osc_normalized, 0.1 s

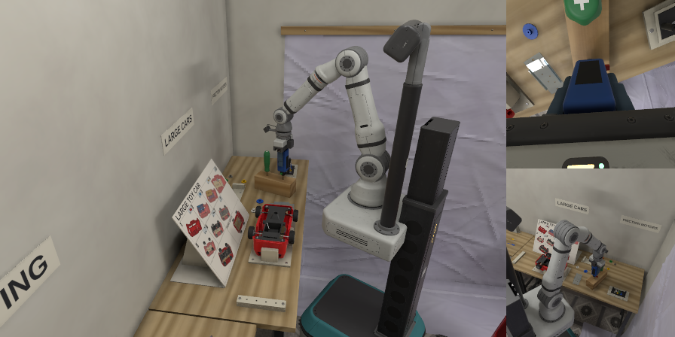R 457 54 163, -1 0 -100, 18 -98 0, 42. Camera -390 1251 867, 58 -68 -45, -76 -64 -2

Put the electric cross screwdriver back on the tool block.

[0.000, 0.000, 0.000, 0.000, 0.000, 0.000, -0.16]
